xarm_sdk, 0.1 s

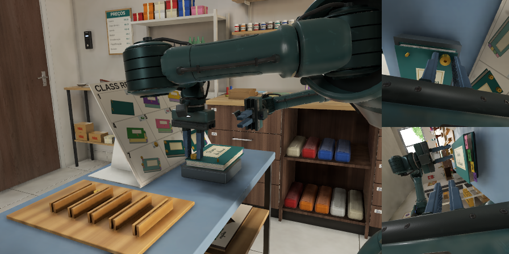R 465 -71 116, -16 98 -12, 2 -12 -99, 14. L 454 163 69, 1 0 -100, 98 22 1, 27. Base. Camera -121 743 322, 69 -69 -22, -71 -70 -3
right.set_servo_cartesian([464.9, -71.5, 116.3, -96.8, -0.1, 9.3])
right.set_gripper_position(107)
left.set_servo_cartesian([453.8, 162.8, 68.6, 179.7, -0.1, 102.5])
left.set_gripper_position(206)
base.move(0.0, 0.0, 0.0)

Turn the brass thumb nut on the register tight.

right.set_servo_cartesian([464.9, -71.4, 116.2, -96.8, -0.1, 9.3])
left.set_servo_cartesian([453.8, 162.9, 68.4, 179.7, -0.1, 102.7])
